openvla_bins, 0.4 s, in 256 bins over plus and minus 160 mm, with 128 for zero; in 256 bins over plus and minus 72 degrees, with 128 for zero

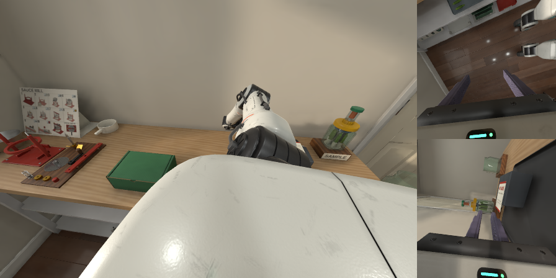R 359 -41 736, 98 20 -9, -10 77 63, 26. L -406 374 189, -5 78 63, 94 25 -23, 100. Base. Head -75 38. Camera 558, 0 -79 -62

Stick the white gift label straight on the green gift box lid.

152 159 147 128 128 128 51 128 128 128 128 128 128 199 128 128 128 128 128
